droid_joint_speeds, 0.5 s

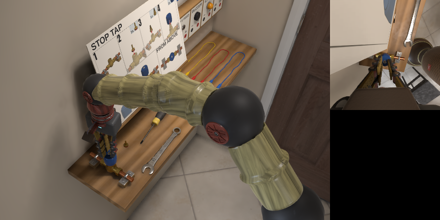R joints 18 12 24 84 -1 59 72, 595 -181 120, 0 -1 -100, -100 -1 0, 17. Torso joints 117. Camera 206 371 1040, 23 -63 -74, -93 -37 3

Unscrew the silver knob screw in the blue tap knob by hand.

[-0.01, 0.00, 0.00, 0.00, -0.01, 0.00, 1.96, 0.87, 0.000]
